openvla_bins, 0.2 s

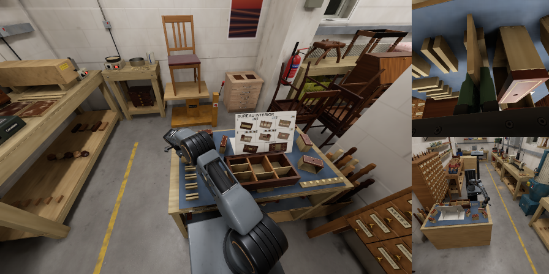R -119 117 894, 39 62 68, -13 -69 71, 5. Base. Head -11 45. Camera 1562, 0 -71 -70

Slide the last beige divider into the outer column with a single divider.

129 120 120 128 128 128 0 128 128 128 128 128
